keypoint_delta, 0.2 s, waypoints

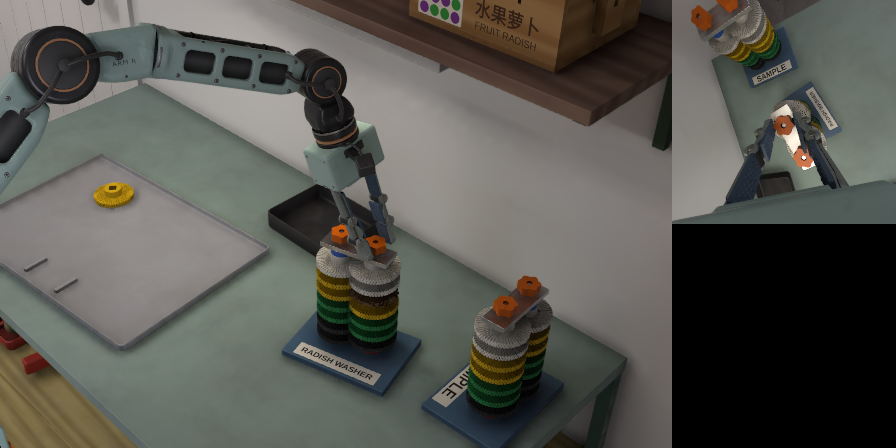R 60 877 1151, 30 95 -6, -73 19 -66, 34. Base. Camera 1116, 0 59 80, 100 0 0

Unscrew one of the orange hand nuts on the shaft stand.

R500499495492502515516499505 B500500500
